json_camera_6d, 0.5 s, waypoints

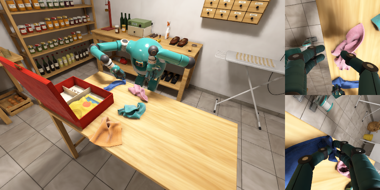R -178 -156 1239, 57 60 56, 81 -50 -30, 0, tips 0 -8 146, 12 7 148, -12 6 148. L 62 -124 1070, -5 77 64, -65 46 -61, 35, tips 0 27 145, 12 -25 147, -12 -26 147. Base. Camera 714, 5 -78 -63
{"right": {"position": [-0.178, -0.156, 1.239], "rotation": [-0.100, -0.632, 0.769, 0.815, -0.495, -0.301], "gripper": 0.000, "thumb": [0.000, -0.008, 0.146], "index": [0.012, 0.007, 0.148], "middle": [-0.012, 0.006, 0.148]}, "left": {"position": [0.062, -0.124, 1.070], "rotation": [0.759, 0.445, -0.475, -0.649, 0.459, -0.607], "gripper": 0.035, "thumb": [0.000, 0.027, 0.145], "index": [0.012, -0.025, 0.147], "middle": [-0.012, -0.026, 0.147]}, "base": [0.000, 0.000, 0.000]}

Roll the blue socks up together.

{"right": {"position": [-0.183, -0.155, 1.239], "rotation": [-0.088, -0.630, 0.772, 0.742, -0.558, -0.371], "gripper": 0.000, "thumb": [0.000, 0.009, 0.138], "index": [0.012, -0.007, 0.141], "middle": [-0.012, -0.010, 0.141]}, "left": {"position": [0.062, -0.124, 1.070], "rotation": [0.759, 0.444, -0.476, -0.649, 0.459, -0.607], "gripper": 0.035, "thumb": [0.000, 0.027, 0.145], "index": [0.012, -0.025, 0.147], "middle": [-0.012, -0.026, 0.147]}, "base": [0.000, 0.000, 0.000]}
